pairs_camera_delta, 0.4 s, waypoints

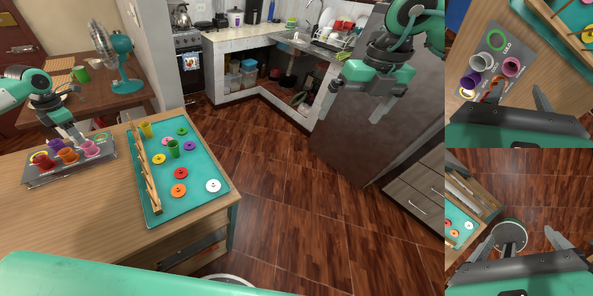R 307 -79 426, 0 69 72, 99 9 -9, 110. L -527 -42 629, 0 69 72, 82 41 -39, 62. Base. Camera 579, 0 -69 -72

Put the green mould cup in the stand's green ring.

R: position x=+0 y=+0 z=+0 rotation rx=+0.0 ry=-0.1 rz=+0.0 | L: position x=+99 y=-17 z=-3 | base forward=+0 left=+0 turn_left=+0.0
